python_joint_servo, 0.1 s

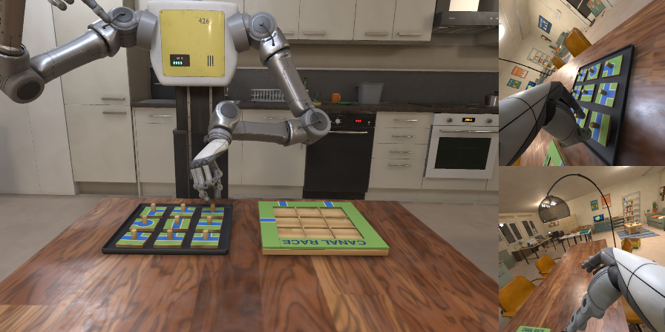R joints 40 44 3 119 -119 80 -112, 594 -150 493, 22 75 -62, 98 -18 13, 104, tips 9 -10 133, 25 112 135, 7 113 135, -11 113 131. L joints 19 31 -62 117 -8 -71 30, 511 82 56, 27 24 -93, -76 64 -6, 10, tips 15 -32 134, 17 -69 135, 7 -47 80, -11 -43 72. Torso joints 794. Camera 1333 140 351, -97 5 -25, 5 100 1
right.servo_j([0.691, 0.771, 0.049, 2.085, -2.084, 1.402, -1.951])
right.gripper.move(0.104)
right.move_thumb(0.009, -0.010, 0.133)
right.move_index(0.025, 0.112, 0.135)
right.move_middle(0.007, 0.113, 0.135)
right.move_ring(-0.011, 0.113, 0.131)
left.servo_j([0.326, 0.541, -1.083, 2.047, -0.132, -1.241, 0.518])
left.gripper.move(0.010)
left.move_thumb(0.015, -0.032, 0.134)
left.move_index(0.017, -0.069, 0.135)
left.move_middle(0.007, -0.047, 0.080)
left.move_ring(-0.011, -0.043, 0.072)
torso.move(0.794)

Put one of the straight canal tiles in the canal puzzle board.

left.servo_j([0.324, 0.540, -1.083, 2.040, -0.135, -1.234, 0.519])
left.gripper.move(0.011)
left.move_thumb(0.016, -0.032, 0.134)
left.move_index(0.017, -0.070, 0.135)
left.move_ring(-0.010, -0.043, 0.071)
